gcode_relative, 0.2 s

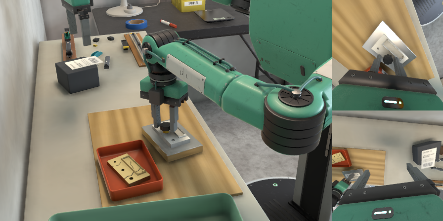R 631 -288 247, 0 0 -100, 0 -100 0, 110. L 520 -6 68, 0 1 -100, -52 85 1, 38. Camera 940 818 604, -40 -78 -47, -88 47 -3

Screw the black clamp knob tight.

T2 G91 G1 X-0.1 Y0.0 Z0.0 A-0.1 B-0.4 C19.1 S37.8
